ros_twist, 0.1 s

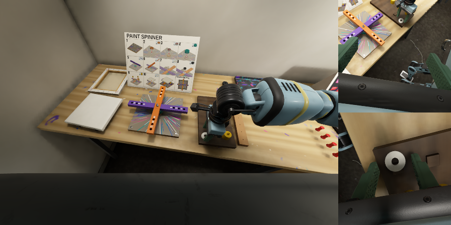R 393 -160 57, 1 6 -100, 99 -15 0, 52. L 284 267 425, 31 -75 -58, -92 -38 1, 110. Base. Head 0 53. Camera 162 0 506, 60 0 -80, 0 -100 0

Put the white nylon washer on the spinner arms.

right_twist: {linear: {x: 0.001, y: -0.006, z: -0.087}, angular: {x: 0.00, y: 0.00, z: 0.00}}
right_gripper: {position: 0.052}
left_twist: {linear: {x: 0.000, y: 0.000, z: 0.000}, angular: {x: 0.00, y: 0.00, z: 0.00}}
left_gripper: {position: 0.110}
cmd_vel: {linear: {x: 0.000, y: 0.000}, angular: {z: 0.00}}
head: {pan: 0.00, tilt: 0.00}
